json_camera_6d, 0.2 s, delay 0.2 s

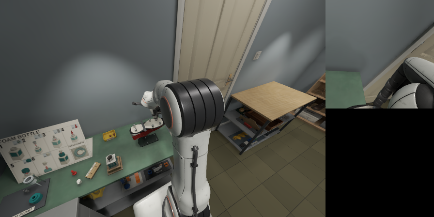R -46 62 889, 3 76 65, 26 -63 73, 3, tips 22 47 177, 23 81 180, 9 62 105, -14 57 93, -30 55 84. Base. Camera 835, 0 -76 -65
{"arm": {"position": [-0.046, 0.062, 0.889], "rotation": [-0.966, -0.147, 0.213, 0.258, -0.635, 0.729], "gripper": 0.003, "thumb": [0.022, 0.047, 0.177], "index": [0.023, 0.081, 0.180], "middle": [0.009, 0.062, 0.105], "ring": [-0.014, 0.057, 0.093], "little": [-0.030, 0.055, 0.084]}, "base": [0.000, 0.000, 0.000]}

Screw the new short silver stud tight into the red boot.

{"arm": {"position": [-0.045, 0.063, 0.890], "rotation": [-0.945, -0.196, 0.263, 0.327, -0.628, 0.707], "gripper": 0.000, "thumb": [0.023, 0.069, 0.170], "index": [0.026, 0.059, 0.171], "middle": [0.009, 0.062, 0.099], "ring": [-0.014, 0.057, 0.088], "little": [-0.029, 0.057, 0.079]}, "base": [0.000, 0.000, 0.000]}
